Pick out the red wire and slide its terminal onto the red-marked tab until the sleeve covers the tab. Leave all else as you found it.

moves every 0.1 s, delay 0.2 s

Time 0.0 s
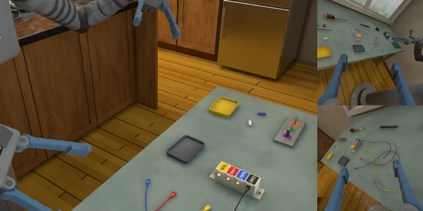C531 R469604353580557519499532405124e349606312 L502580491510544411414460470124e426594566

hold
R503501502503504501500
R507503506507510503500
R512505509511515505500
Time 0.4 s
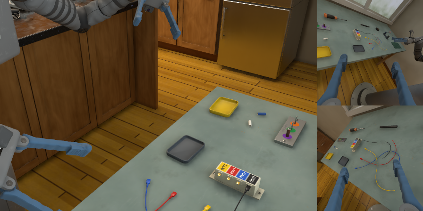C531 R469605353580557518499532405124e349606312 L502580491510544411414460470124e426594566

R514505511513518506493
R515506511513520507500e539521522
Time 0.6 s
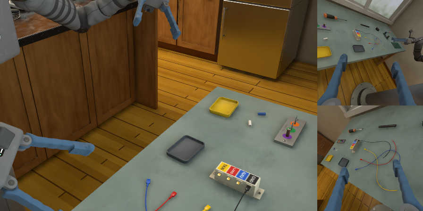C531 R470605354580558516494536407124e350607313 L502580491510544411414460470124e426594566

R515506511513520507491e540521525
R515506512513520507500
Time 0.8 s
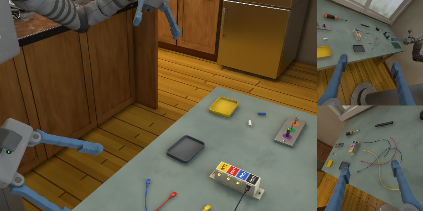C531 R473606356579559513483542411117e355610316 L502580491510545411414460470124e426594566

R515506512514520507490
R515506512514520506500
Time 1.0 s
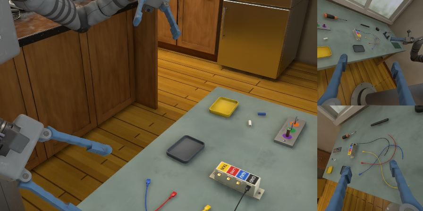C531 R475607358578562508472547417108e361614320 L502580491510545411414460470124e426594566

R515506512514520506491
R515506512513520506500
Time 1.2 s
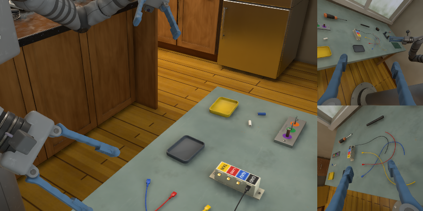C531 R477608359577564505461552424098e368617324 L502580491510545411414460470124e426594566

R514506512513520507491e537512535
R514507511513520507500
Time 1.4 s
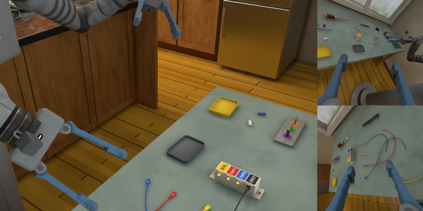C531 R480609361575566502452556433089e373619328 L502580491510545411414460470124e426594566

R514507512514520507491
R514508512514520507500
